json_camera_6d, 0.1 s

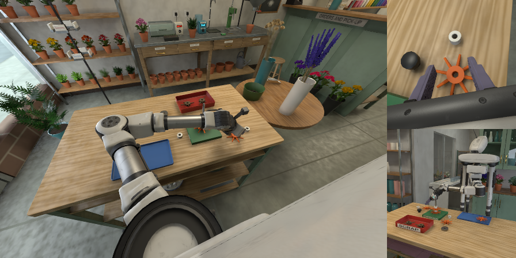R 226 -2 666, 55 14 83, 63 58 -51, 55. Base. Camera 562, 0 -66 -75
{"arm": {"position": [0.226, -0.002, 0.666], "rotation": [0.548, -0.805, -0.229, 0.634, 0.578, -0.514], "gripper": 0.055}, "base": [0.000, 0.000, 0.000]}

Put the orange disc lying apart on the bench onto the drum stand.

{"arm": {"position": [0.226, 0.005, 0.674], "rotation": [0.547, -0.805, -0.229, 0.634, 0.577, -0.516], "gripper": 0.055}, "base": [0.000, 0.000, 0.000]}
